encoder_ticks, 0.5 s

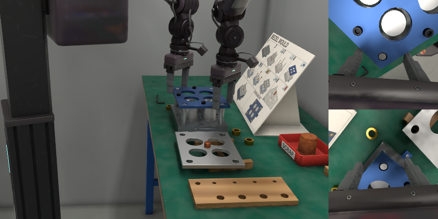R joints 100 15 -124 94 -59 7 52, 463 -63 103, -1 -1 -100, -90 -43 1, 75. L joints 93 34 -114 111 -68 -6 101, 402 129 102, -1 1 -100, -89 -45 0, 74. Torso joints 773. Base. Camera -188 -948 488, 42 83 -36, 90 -44 4
3187,2223,643,3122,1374,2132,2644,75,3101,2440,748,3309,1269,1980,3201,74,773,0,0,2048

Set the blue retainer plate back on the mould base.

3151,2215,642,3101,1407,2124,2631,69,3069,2434,744,3289,1315,1947,3184,69,773,0,0,2048
